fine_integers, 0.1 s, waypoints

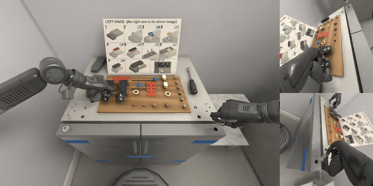R 331 -320 48, 15 -8 -99, 50 87 1, 4, tips 18 33 106, 18 59 108, 6 45 62, -10 42 56, -22 42 51. L 450 170 46, 0 -2 -100, -48 88 -1, 20, tips 17 -23 106, 17 -71 108, 6 -44 74, -10 -40 66, -22 -40 59. Base. Head 0 43. Camera 128 -1 464, 65 0 -76, 0 -100 0
33104,-32021,4806,7687,28793,-533,392,1772,3322,10598,1839,5915,10787,607,4513,6247,-975,4196,5606,-2186,4203,5092,45009,16992,4569,7692,-30379,237,1961,1660,-2277,10646,1692,-7101,10762,628,-4374,7376,-994,-4016,6563,-2207,-3989,5870,0,0,0,14,7514

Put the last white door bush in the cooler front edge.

32929,-32998,2418,7623,28736,-636,0,1774,3789,10360,1960,5223,10449,609,4436,6297,-985,4214,5595,-2117,4125,5154,48652,12346,4508,8424,-30432,471,2007,1641,-2192,10646,1694,-7108,10761,629,-4386,7372,-993,-4013,6622,-2195,-3991,5887,-25,11,1,8,7507
